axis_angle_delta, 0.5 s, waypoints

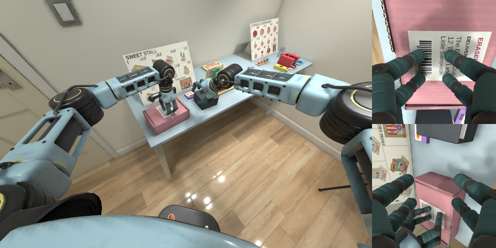R 644 56 910, 44 48 -76, -52 -56 -65, 50, tips 19 -33 131, 19 33 131, -19 33 131, -19 -33 131. L 579 206 838, 3 2 -100, 67 74 4, 24, tips 19 20 131, 19 -19 131, -19 -20 131, -19 20 131. Base. Head 12 51. Camera 128 16 1310, 61 13 -78, 21 -98 0

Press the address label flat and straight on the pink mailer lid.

right position: 0.1 0.0 -0.1; gripper: 5.0; thumb: 0.0 0.0 0.0; index: 0.0 0.0 0.0; middle: 0.0 0.0 0.0; ring: 0.0 0.0 0.0
left position: -1.3 1.2 0.4; rotation: -0.59 0.79 -0.13 0.2; gripper: 2.4; thumb: 0.0 0.0 0.0; index: 0.0 0.0 0.0; middle: 0.0 -0.1 0.0; ring: 0.0 0.0 0.0
base: 0.0 0.0 0.0
head: -0.1 0.0
